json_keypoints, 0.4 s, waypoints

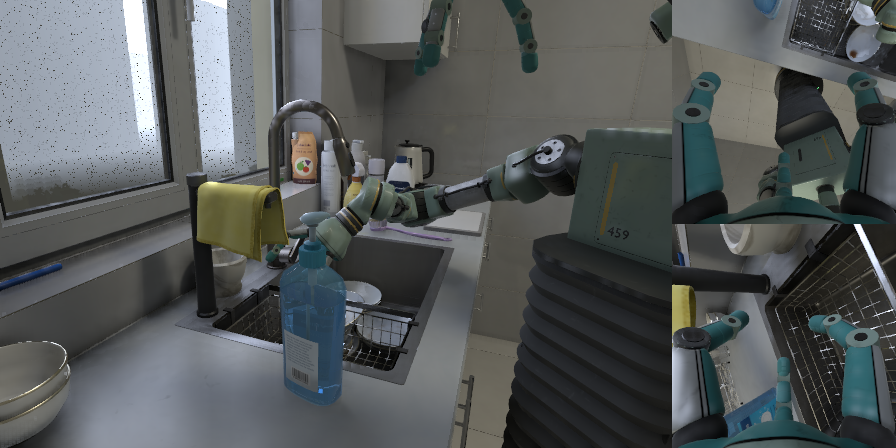R 577 -381 293, 77 -7 -64, -57 36 -73, 72, tips 0 -52 147, 35 20 147, -35 20 147. L 449 -68 686, 0 0 -100, 0 -100 0, 142, tips 0 82 147, 71 -41 147, -71 -41 147. Camera 799 368 635, -38 -88 -28, -92 39 2
{"right": {"points": [485.0, -372.4, 369.7, 603.7, -397.6, 327.3, 550.9, -364.1, 259.6], "thumb": [0.0, -52.0, 147.1], "index": [35.1, 20.1, 147.0], "middle": [-34.6, 19.7, 146.8]}, "left": {"points": [449.3, -67.9, 806.0, 449.2, -148.9, 685.9, 449.0, 13.2, 686.0], "thumb": [0.0, 82.0, 146.6], "index": [71.1, -41.1, 146.5], "middle": [-71.1, -41.0, 146.5]}}

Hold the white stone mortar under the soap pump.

{"right": {"points": [539.2, -399.8, 382.6, 638.6, -459.7, 337.2, 605.6, -435.4, 283.3], "thumb": [0.0, -33.6, 147.1], "index": [26.0, 15.3, 147.0], "middle": [-25.9, 15.0, 146.8]}, "left": {"points": [449.2, -68.2, 806.0, 449.1, -149.1, 685.9, 448.9, 13.0, 686.1]}}
